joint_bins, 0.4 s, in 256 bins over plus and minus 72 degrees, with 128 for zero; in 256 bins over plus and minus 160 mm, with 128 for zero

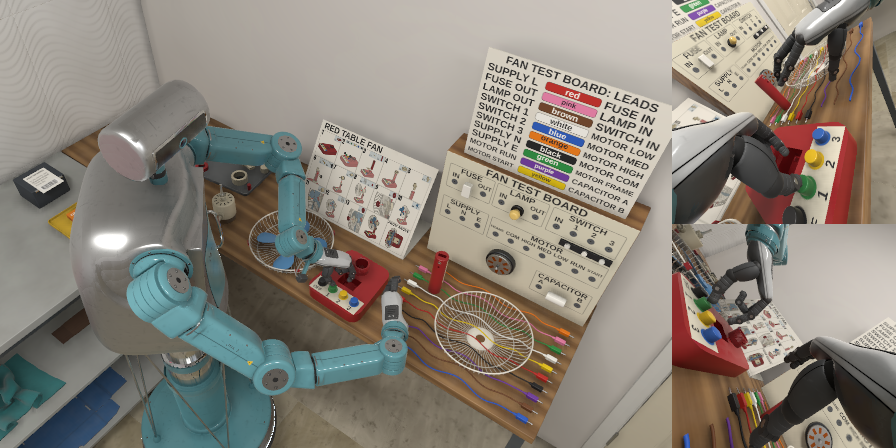R joints 42 14 -17 53 102 -66 -107, 593 -94 93, 40 59 -70, 1 76 65, 96, tips 15 -12 123, 21 106 124, 4 106 125. L joints 77 15 -106 106 23 -88 107, 462 20 71, 14 1 -99, -99 -8 -14, 19, tips 14 -23 124, 15 -71 126, 7 -44 74. Torso joints 349. Base. Camera 265 -932 1281, 13 69 -71, 99 -16 2

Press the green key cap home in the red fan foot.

127 128 128 130 128 128 129 255 128 128 128 128 128 128 128 128 128 130 130 131 133 131 125 127 58 129 129 128 128 128 128 128 128 128 128 128 128 128
